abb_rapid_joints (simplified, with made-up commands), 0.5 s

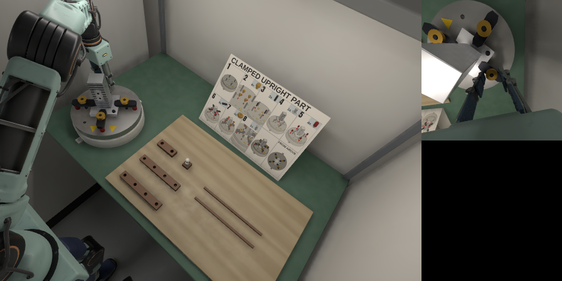R joints -20 56 35 67 -32 66 -130, 520 392 136, 1 0 -100, -11 99 0, 39. Torso joints 440. Base. Camera 203 -291 821, 48 27 -83, 64 -76 12
MoveAbsJ [-20.5,56.1,35.1,67.0,-31.9,65.9,-130.5], v10, fine, tool0;
g_MoveTo 38.7;
Set_torso [439.8];
Set_base [0.0,0.0,0.0];

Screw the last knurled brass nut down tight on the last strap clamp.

MoveAbsJ [-23.2,54.9,29.7,66.6,-26.9,65.0,-105.9], v50, fine, tool0;
g_MoveTo 19.6;
